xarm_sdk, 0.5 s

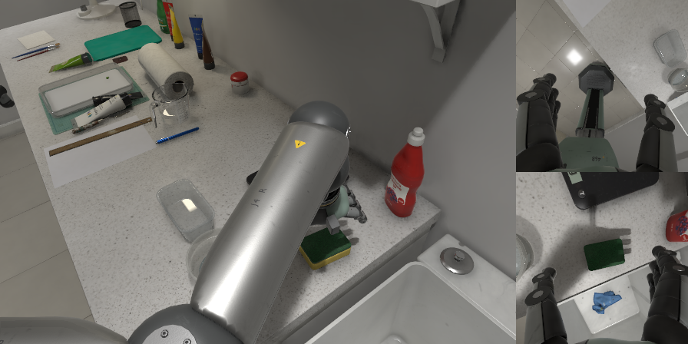R 482 -672 1027, 33 -1 -95, 46 -87 17, 126, tips 0 -80 142, 23 79 144, 0 79 144, -23 79 144. L 482 -55 1282, 0 0 -100, 0 -100 0, 126, tips 0 76 145, 23 -74 147, 0 -74 147, -23 -74 147. Camera 29 -681 1592, 71 18 -68, 18 -98 -8
right.set_servo_cartesian([481.8, -672.4, 1026.6, 170.1, -16.3, 30.9])
right.set_gripper_position(850)
right.move_thumb(0.0, -80.2, 141.8)
right.move_index(23.0, 78.8, 143.7)
right.move_middle(0.0, 78.6, 143.8)
right.move_ring(-23.0, 78.8, 144.3)
left.set_servo_cartesian([482.5, -54.8, 1281.6, -179.9, 0.0, 0.0])
left.set_gripper_position(850)
left.move_thumb(0.0, 75.8, 144.9)
left.move_index(23.0, -74.1, 146.5)
left.move_middle(0.0, -74.1, 146.5)
left.move_ring(-23.0, -74.1, 146.5)

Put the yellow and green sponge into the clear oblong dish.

right.set_servo_cartesian([495.7, -692.9, 1020.4, 171.4, -7.4, 34.9])
right.move_thumb(0.0, -80.1, 141.9)
right.move_index(23.0, 79.4, 143.5)
right.move_middle(0.0, 78.8, 143.7)
right.move_ring(-23.0, 78.4, 144.4)
left.set_servo_cartesian([483.0, -54.6, 1281.4, -179.8, 0.1, 0.0])
